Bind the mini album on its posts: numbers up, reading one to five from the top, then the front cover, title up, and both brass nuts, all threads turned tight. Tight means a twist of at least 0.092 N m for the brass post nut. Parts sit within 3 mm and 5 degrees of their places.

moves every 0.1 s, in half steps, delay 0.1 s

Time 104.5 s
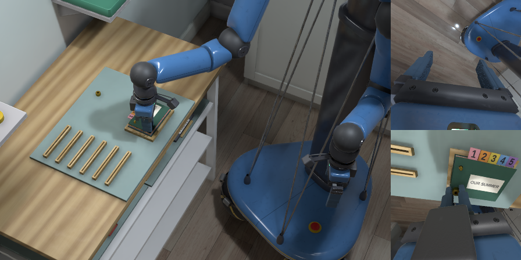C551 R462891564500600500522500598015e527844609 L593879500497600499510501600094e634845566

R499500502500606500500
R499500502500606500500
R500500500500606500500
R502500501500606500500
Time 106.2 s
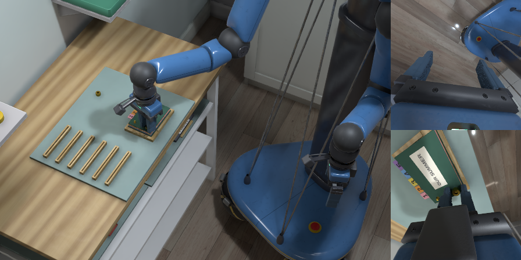C551 R462891564500600500578500437023e527844609 L593879500497600499510501600094e634845566

R500500500500396500500
R500500500500394500500
R500500500500394500500
R500500500500396500500
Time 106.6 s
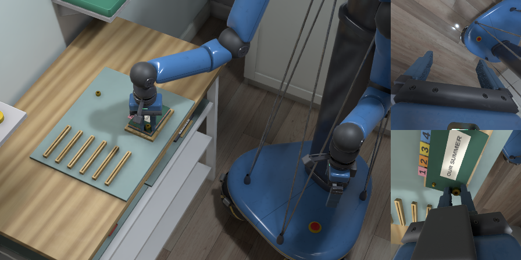C551 R462891564500600500599500511023e527844609 L593879500497600499510501600094e634845566

R500498500500396500500
R502498501500396500500
R502500501500394500500
R500500500500394500500
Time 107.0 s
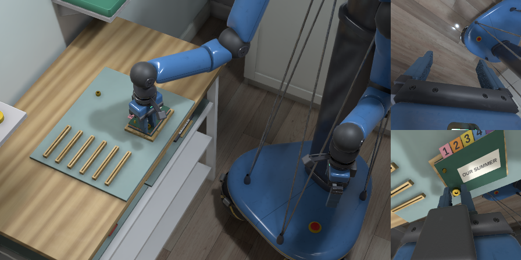C551 R462891564500600500562500579023e527844609 L593879500497600499510501600094e634845566

R500500500500394500500
R500500500500396500500
R500500500500396500500
R500498500500394500500
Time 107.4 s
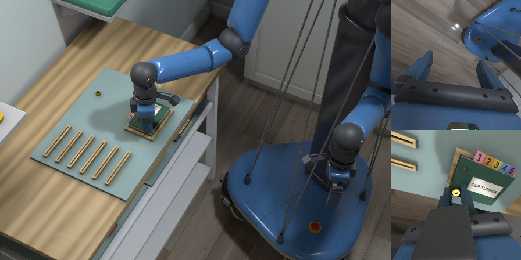C551 R462891564500600500487500599023e527844609 L593879500497600499510501600094e634845566

R500498500500394500500
R500500500500396500500
R500500500502396501500
R500498500502394501500
